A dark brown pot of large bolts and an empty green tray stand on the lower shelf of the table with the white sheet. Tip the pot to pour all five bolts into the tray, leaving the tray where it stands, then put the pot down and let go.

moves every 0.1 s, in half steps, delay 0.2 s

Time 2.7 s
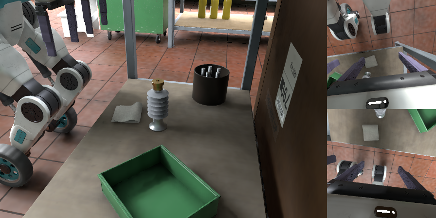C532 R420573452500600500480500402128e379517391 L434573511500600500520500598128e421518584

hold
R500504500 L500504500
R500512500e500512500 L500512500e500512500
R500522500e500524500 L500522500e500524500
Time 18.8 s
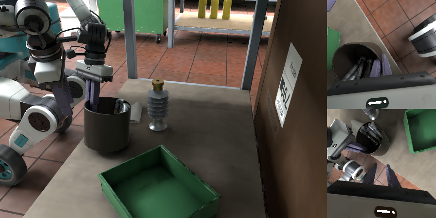C532 R435598401501596527519526405034e363541362 L438627436488596475419506559007e425577524

L503524505498500499500e495510511
Le493510515
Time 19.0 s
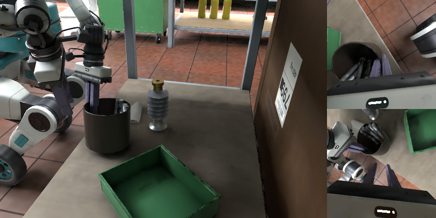C532 R435598401501596527519526405034e363541362 L438628436490596474420508559007e425577524

hold
L505520510
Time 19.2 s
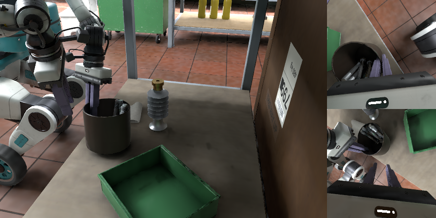C532 R435598401501596527519526405034e363541362 L438629435490596474420508560007e425577524

hold
hold
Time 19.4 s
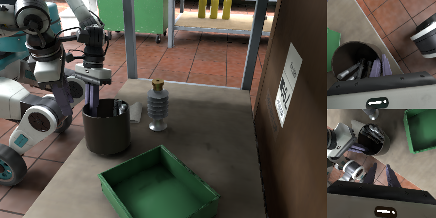C532 R435598401501596527519526405034e363541362 L438629435490596474420508560007e425577524

Le516500522
Le539486529
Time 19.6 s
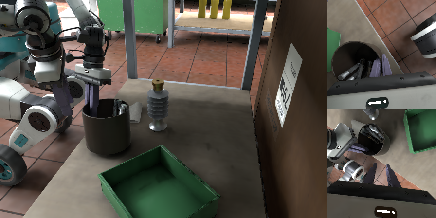C532 R435598401501596527519526405034e363541362 L438629435490596474420508560007e425577524

Le549476530
Le549470526
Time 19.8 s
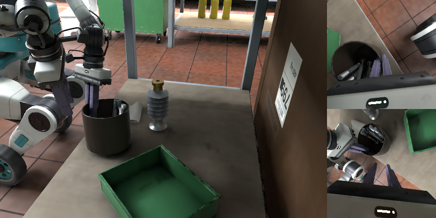C532 R435598401501596527519526405034e363541362 L438629435490596474420508560007e426576525

Le547464523
Le545460518
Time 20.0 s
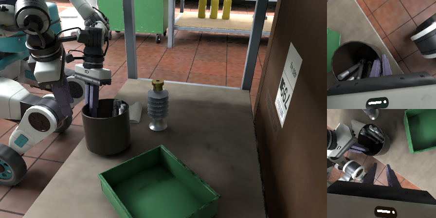C532 R435598401501596527519526405034e363541362 L438629435490596473420508560007e432573526

L507514511e535466509
L508512507505498497500e516478495
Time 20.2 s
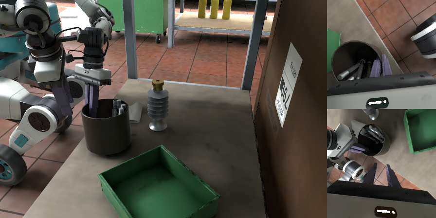C532 R435598401501596527519526405034e363541362 L438629435490596473420508560007e437569528

L506510502509498497500e503484476
L505506497514498496500e496482465
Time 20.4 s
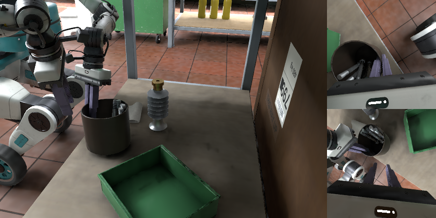C532 R435598401501596527519526405034e363541362 L438629435489596474420508560007e441564528

L504502495511498497500e498478466
L502498494508498496500
